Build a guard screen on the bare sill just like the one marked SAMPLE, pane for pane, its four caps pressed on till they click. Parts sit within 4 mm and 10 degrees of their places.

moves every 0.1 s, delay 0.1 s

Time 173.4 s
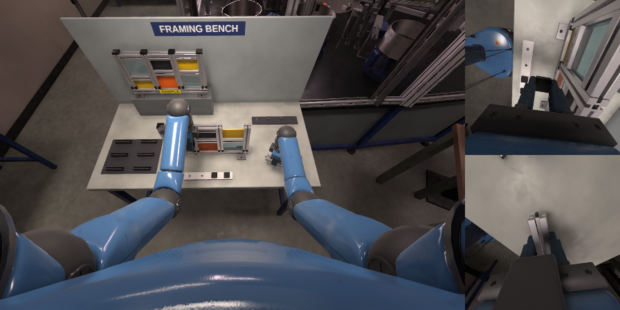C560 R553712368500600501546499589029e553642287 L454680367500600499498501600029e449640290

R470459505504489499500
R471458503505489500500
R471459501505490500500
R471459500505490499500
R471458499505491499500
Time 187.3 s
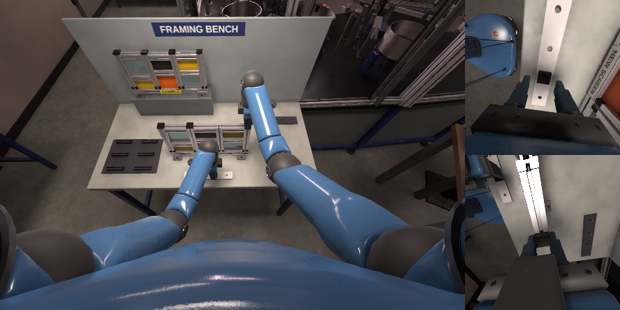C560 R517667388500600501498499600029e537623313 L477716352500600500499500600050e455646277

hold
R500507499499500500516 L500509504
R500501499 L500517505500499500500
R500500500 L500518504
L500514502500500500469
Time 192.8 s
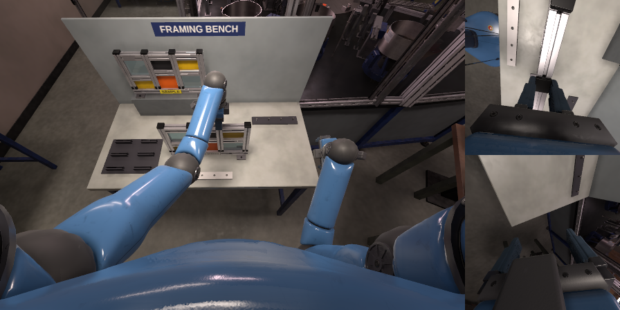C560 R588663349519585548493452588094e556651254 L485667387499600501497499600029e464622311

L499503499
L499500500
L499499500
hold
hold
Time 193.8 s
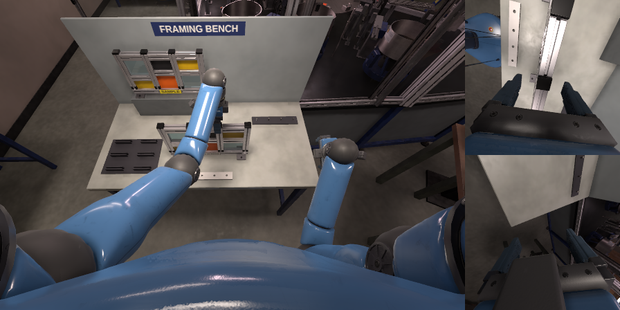C560 R588663348519586548493452588094e556651253 L481663384497600503497497600085e462626307

L459496480509500504500
L455497478510499504500
L455498477509499505500
L456499476509500505500
L456499476509500504500
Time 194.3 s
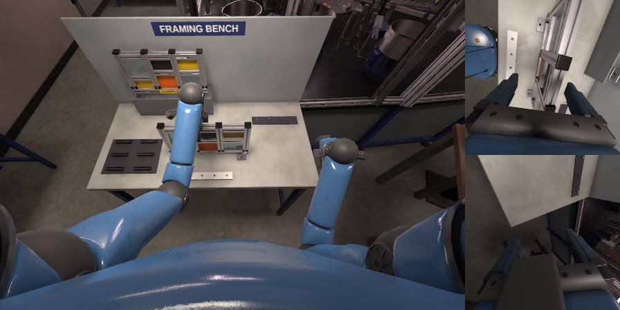C560 R588663348519586548493452588094e556651253 L459661373490597521497479598094e453640288

L456499476508500504500
L456500475508500504500
L457501475508500504500
L457501474507500504500
L457501474506500504500
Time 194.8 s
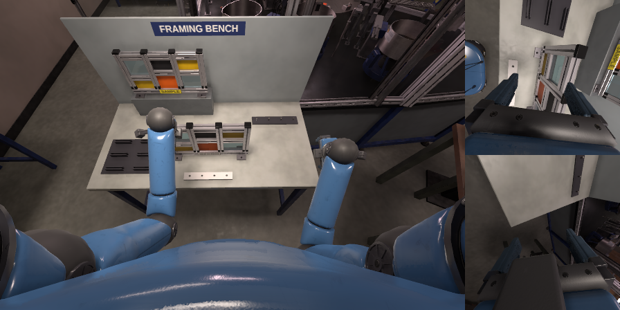C560 R588663348519586548493452588094e556651253 L434661359484592536500463593094e445648267

L457502474506500503500
L458502477506499503500
L459501480506499503500
L466501484504500503500
L476501489503500502500
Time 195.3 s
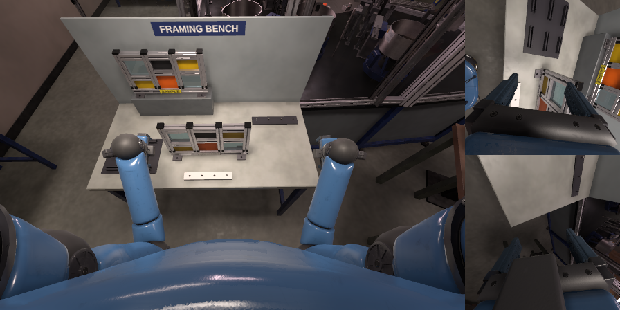C560 R588663348519586548493452588094e556651253 L411661346479586546502453588094e444651252

L487500495
L495500498
hold
hold
hold
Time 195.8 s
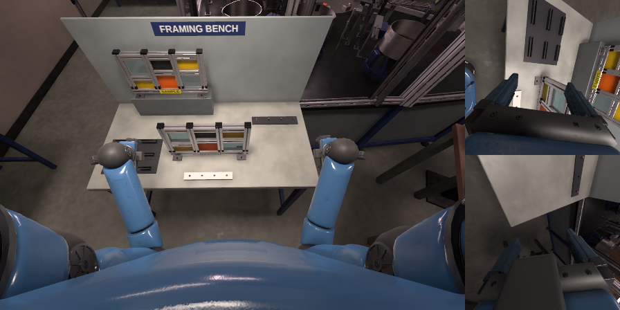C560 R588663348519586548493452588094e556651253 L406662344478585548502451587094e444651251

hold
hold
hold
hold
hold
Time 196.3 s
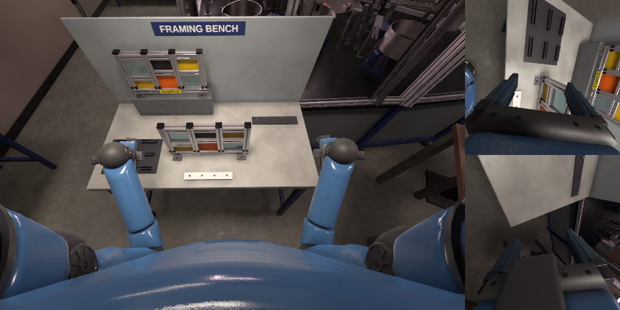C560 R588663348519586548493452588094e556651253 L406662344478585548502451587094e444651251

hold
hold
hold
hold
hold
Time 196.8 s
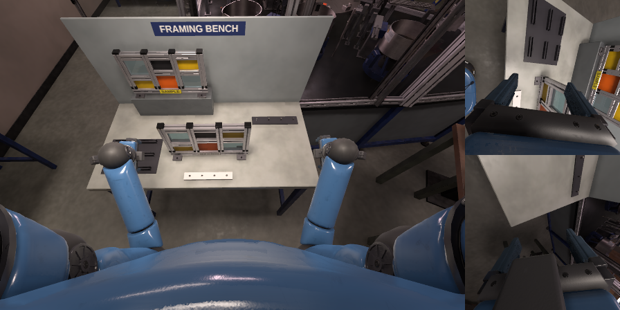C560 R588663348519586548493452588094e556651253 L406662344478585548502451587094e444651251

done
